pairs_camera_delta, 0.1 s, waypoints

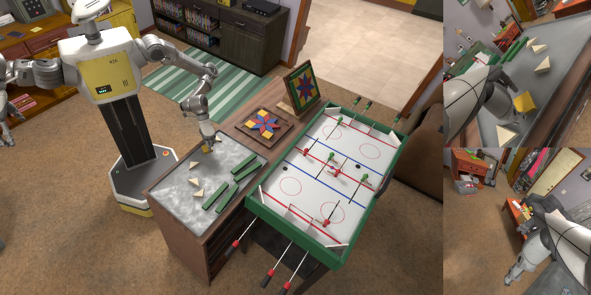R -734 -62 947, 0 63 77, 5 77 -63, 104, tips 9 -10 133, 25 112 135, 7 113 135, -11 113 131. L -79 -13 1414, 1 64 76, -43 -69 58, 35, tips 13 -16 135, 16 -86 136, 7 -47 80, -11 -43 71. Base. Camera 1129, 0 -64 -77

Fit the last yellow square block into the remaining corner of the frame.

R: position x=+1 y=-1 z=+0 | L: position x=-1 y=+4 z=+5 rotation rx=-0.1 ry=+0.0 rz=+0.0 grip=-1 thumb thumb_x=+0 thumb_y=-1 thumb_z=+0 index index_x=+0 index_y=+0 index_z=+0 middle middle_x=+0 middle_y=+0 middle_z=-1 ring ring_x=+0 ring_y=+0 ring_z=+0 | base forward=+0 left=+0 turn_left=+0.0
